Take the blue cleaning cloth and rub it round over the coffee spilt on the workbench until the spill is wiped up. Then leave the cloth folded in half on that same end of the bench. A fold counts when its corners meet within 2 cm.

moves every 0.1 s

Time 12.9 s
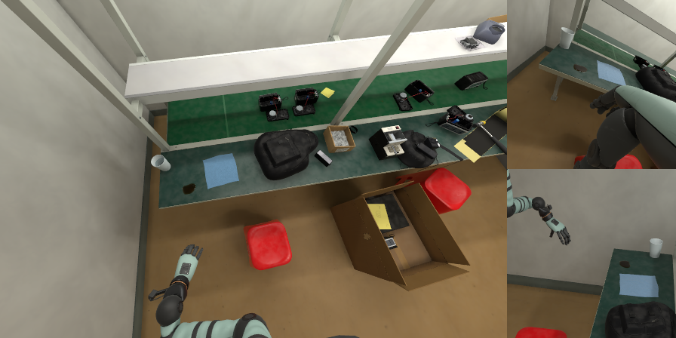C568 R424716223485599497509505599096t515488623i526605624m505606625r484606622l460602603e498648187

hold
B501503496
B503510486
B506519472
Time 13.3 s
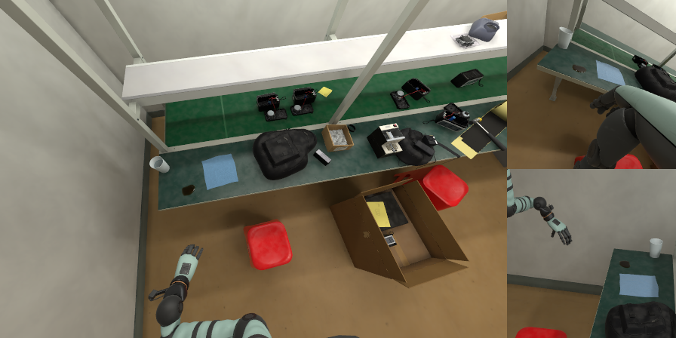C568 R424716223485599497509505599096t515488623i526605624m505606625r484606622l460602603e499648187

B509528458
B511536446
B514542437
B516546432
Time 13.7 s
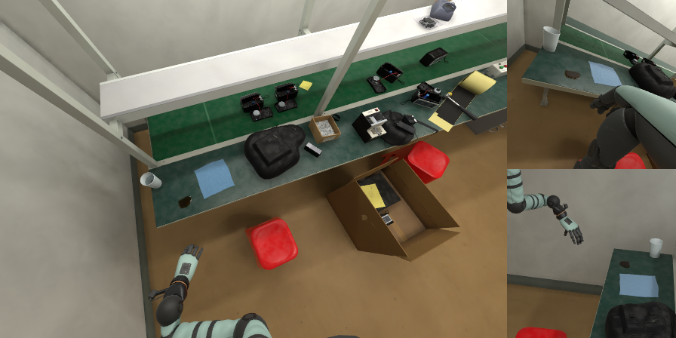C568 R424716223484599496509505599096t515488623i526605624m505606625r484606622l460602603e501648186

B517548429
B516548428
B516546430
B515542436
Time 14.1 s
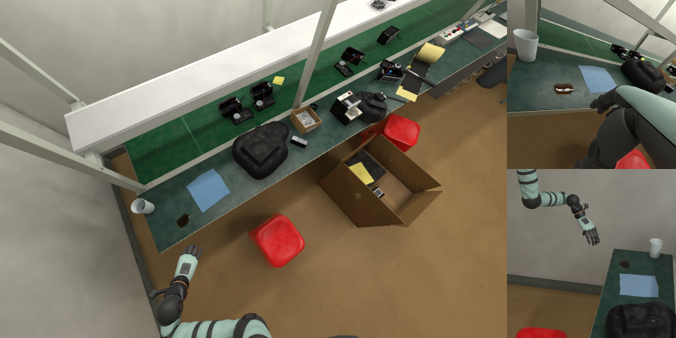C568 R424716223484599496509505599096t515488623i526605624m505606625r484606622l460602603e500648186

B513537444
B510530455
B506522467
B503512481
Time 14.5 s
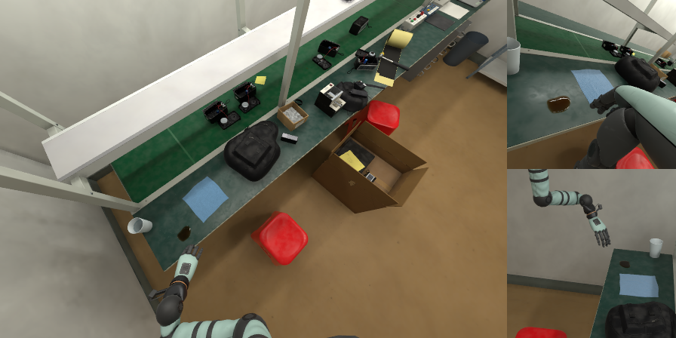C568 R424716223484599496509505599096t515488623i526605624m505606625r484606622l460602603e498648187

hold
hold
hold
hold
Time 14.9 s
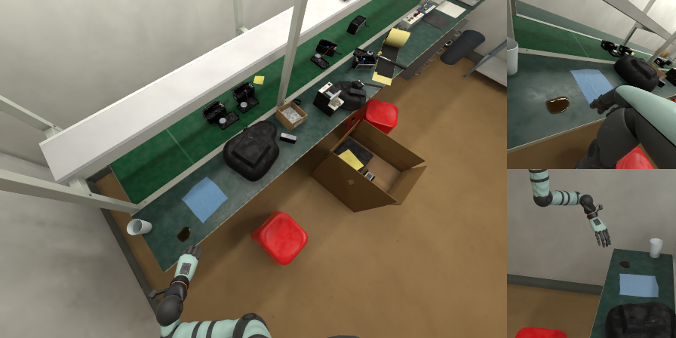C568 R424716223485599497509505599096t515488623i526605624m505606625r484606622l460602603e498648187

hold
R502496516501493499500
R504491533502487498500
R507489542502484498500
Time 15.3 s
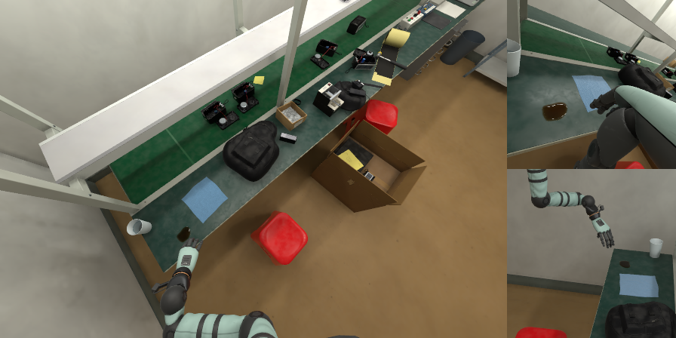C568 R425713232487599496496503600096t515488623i526605624m505606625r484606622l460602603e502648188

R505488542502482498500
R506488544503482498500
R505488544503482498500
R506488544503482498500
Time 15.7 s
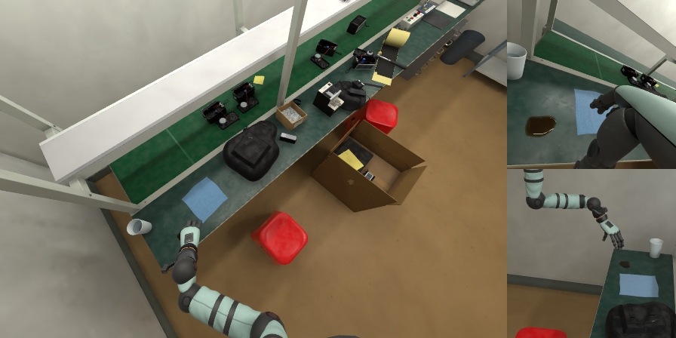C568 R427708251492600497469501595096t515488623i526605624m505606625r484606622l460602603e509648188

R506488544503482499500
R505488544503482499500
R505487545503482498500
R505487545502483498500
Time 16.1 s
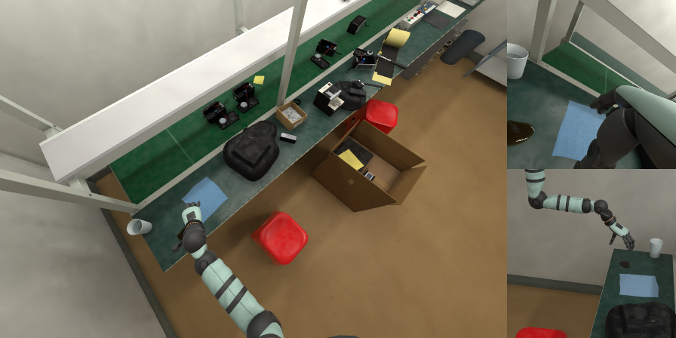C568 R429703270496600499444499583096t515488623i526605624m505606625r484606622l460602603e506648189

R506488544502483498500
R506489541503483499500
R506490535502486499500
R504494520501492499500
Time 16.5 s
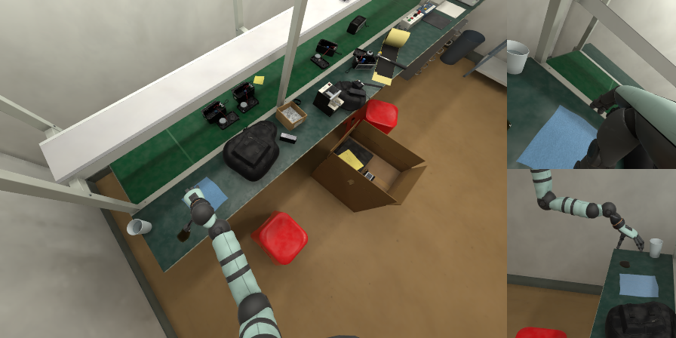C568 R432699287499600501427498569096t515488623i526605624m505606625r484606622l460602603e500647200

R501498507
hold
hold
hold
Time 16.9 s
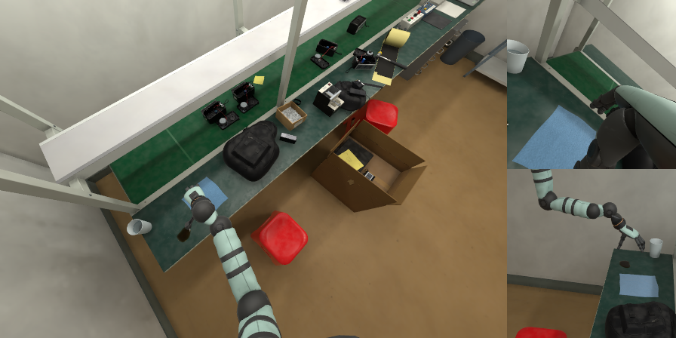C568 R432699287499600501427498568096t515488623i526605624m505606625r484606622l460602603e500647202

R500504499e500504500
R500510500e500510500
R500517500e500517501
R500521500e500520501
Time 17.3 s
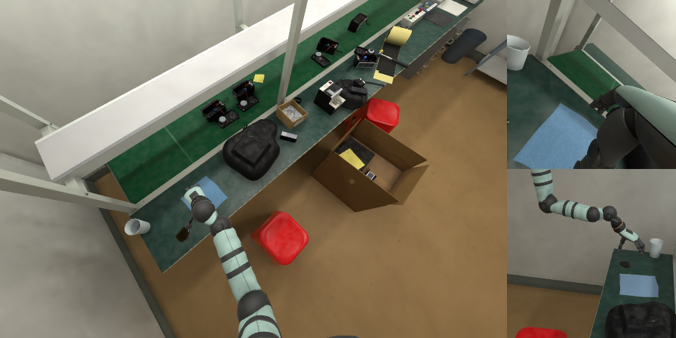C568 R432699287499600501427498568096t515488623i526605624m505606625r484606622l460602603e500646202

R500526500e500521500
R500524500e500520500
R500521500e500520500
R500519500e500520500
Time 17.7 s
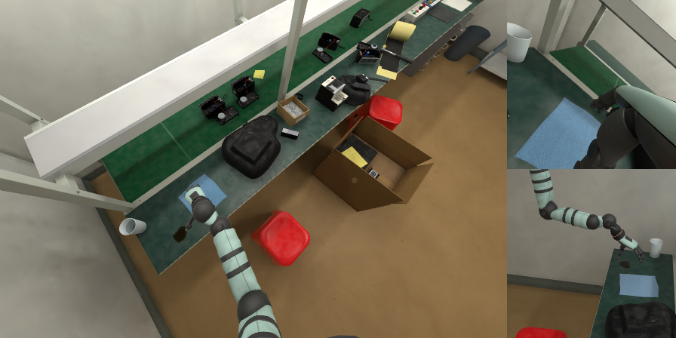C568 R432700287499600501427498568096t515488623i526605624m505606625r484606622l460602603e500646202

R500520499e500520500
R500520500e500520500
R500521500e500520501
R500520500e500520501
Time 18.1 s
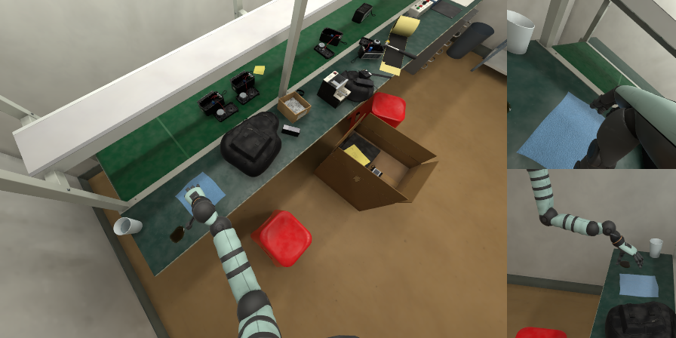C568 R432701287499600501427498568096t515488623i526605624m505606625r484606622l460602603e500646202

R500519500e500520501
R500519500e500520501
R500517500e500520501
R500513500e500520501
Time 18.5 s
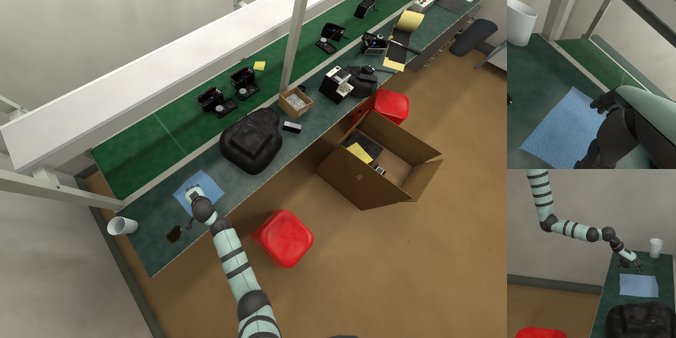C568 R432700287499600501427498568096t515488623i526605624m505606625r484606622l460602603e500646202

R500507500e500512501
hold
hold
hold
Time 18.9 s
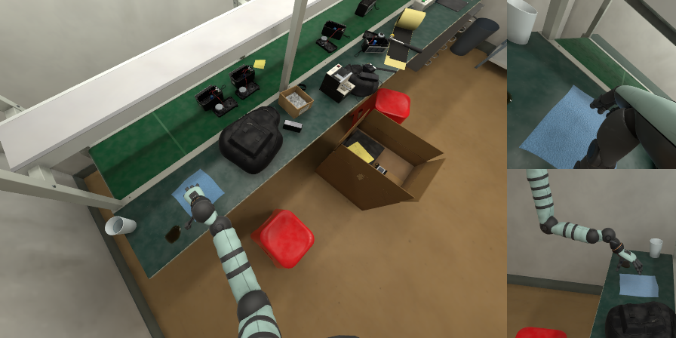C568 R432699287499600501427498568096t515488623i526605624m505606625r484606622l460602603e500647202

hold
R488507500
R476514501
R466519501
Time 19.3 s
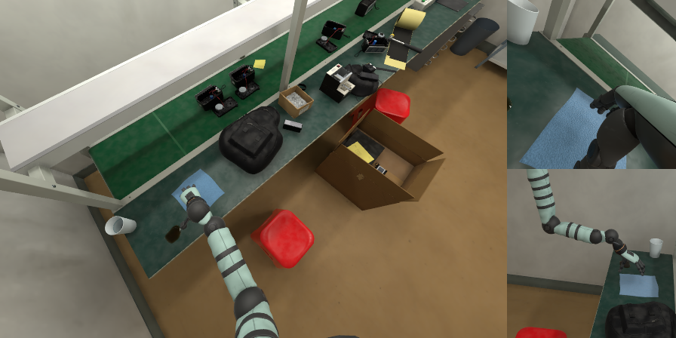C568 R425703287499600501427498568096t515488623i526605624m505606625r484606622l460602603e497646204

R465521501
R472519501
R483515501
R493513500
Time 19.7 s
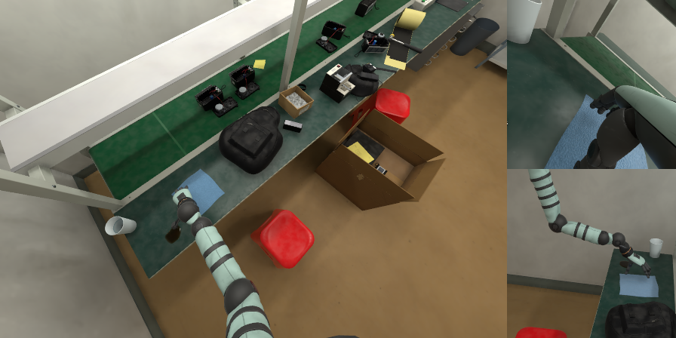C568 R415710288499600501427499568096t515488623i526605624m505606625r484606622l460602603e491644209

R497512499
R499512499
R500511500
R500507501
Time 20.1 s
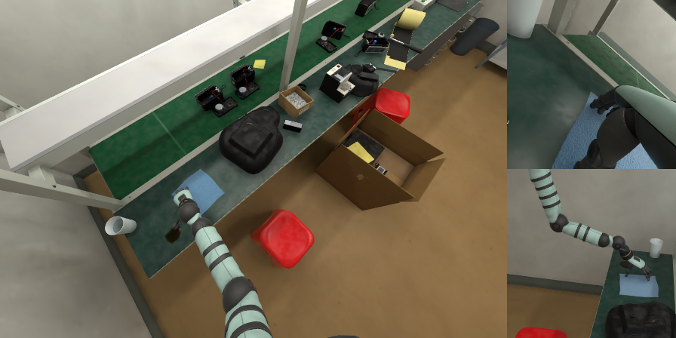C568 R414715287498600502427498568096t515487623i526605624m505605625r484606622l460602603e489644210

R501504500
hold
Rt500502501m500502500
R501504498t500503501
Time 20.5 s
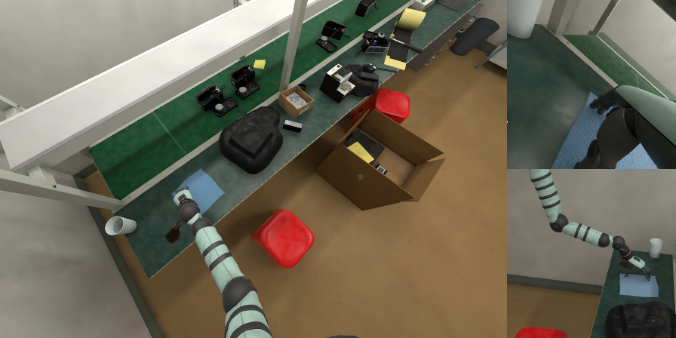C568 R414715288498600502427497568096t515486622i526605624m505605625r484606622l460602603e489644210

R499505490499501500500m500503500
R496505480499502499500
R494505469498503499500t502503501
R493505464499504500500t503502501m500500501
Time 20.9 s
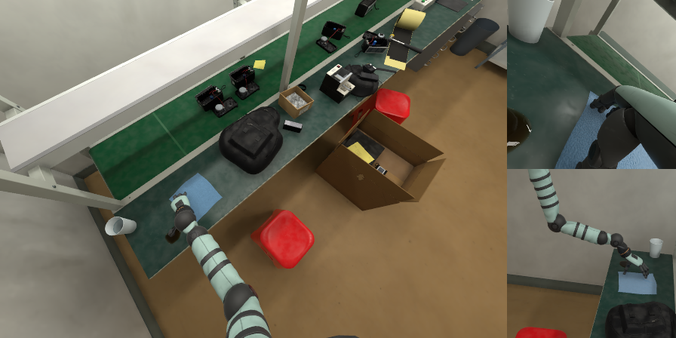C568 R411715279499600501429498571096t513489623i526606624m505609625r484606622l460602603e490645206

R493505463499504500500t504501501m500498501
R492505463499503500500
R490505466500503500500m500496501
R488505469t504499500m500496501
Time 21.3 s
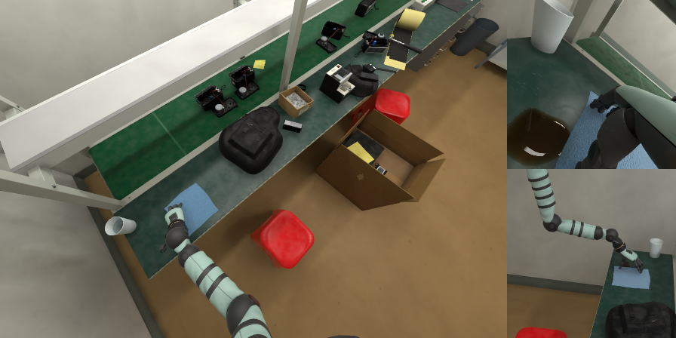C568 R407715266499600501433498574096t513489623i526606624m505609625r484606622l460602603e493646199

R486505473500501500500t505499500m500496501
R486505476500501500500m500496501
R484505477500501500500m500496501
R483505478t504501501
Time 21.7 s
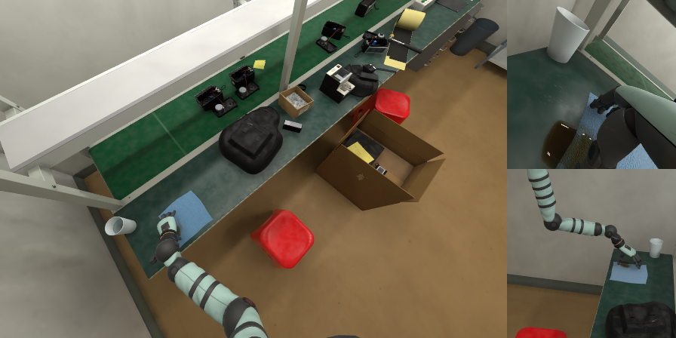C568 R400715257498600502434497575096t515486623i526606624m505606625r484606622l460602603e490646197

R481505481500500501500
R479505485t505503501
R477505492500500501500
R478505499t506505502
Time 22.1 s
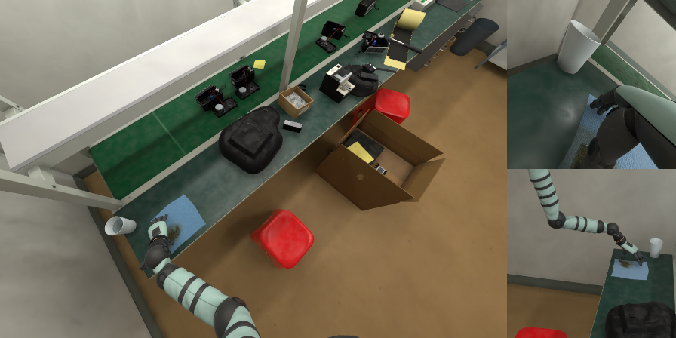C568 R391715253497600503434496575096t515483621i526606624m505603626r484606622l460602603e484645197

R491505507499500499500t506507503m500501500
R504505510497500497500t504509504m500504500
R514505503t502509503m500506500
R518506492t499507502m500506500
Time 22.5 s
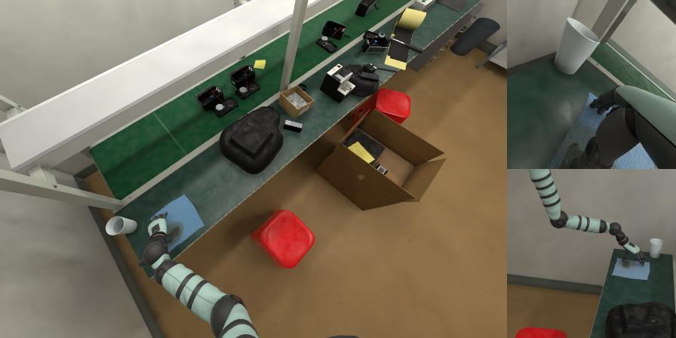C568 R392714255499600502434498575096t522492624i526606624m505606626r484606622l460602603e483644199

R514506480t497503501
R506507475t495497499m500501500
R499508472500500500500t496490498m500499500
R494508472t499485496
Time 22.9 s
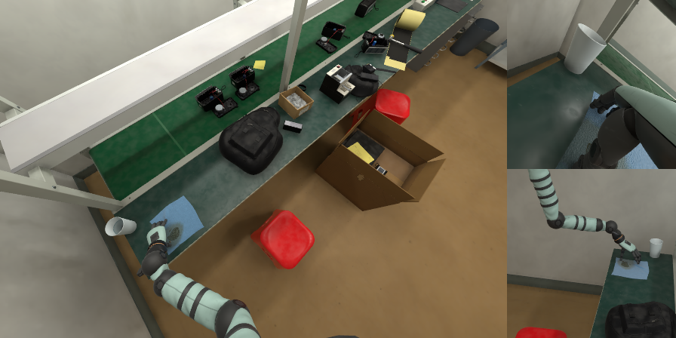C568 R392714247499600501434499575090t511501626i526606624m505607625r484606622l460602603e485645195

R488507474501500501500t503483496
R484507479t506483496
R481506488502500501500t508486496
R482505498501500501500t508492497
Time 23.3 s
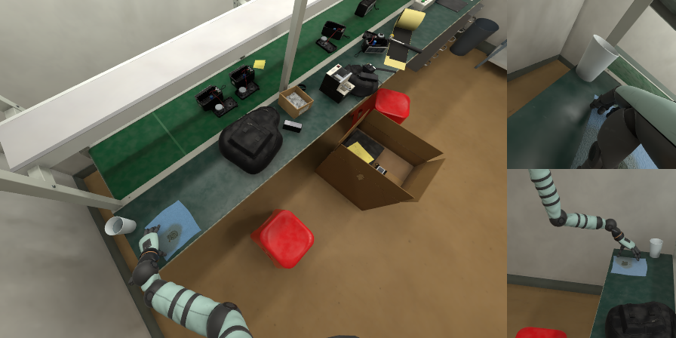C568 R385715241498600503434496575096t512481620i526606624m505604625r484606622l460602603e480644194

R494504506498500500500t508498499
R507504509497500498500t506502501m500504500
R514505500t501505502
R511505487t497506503m500503500
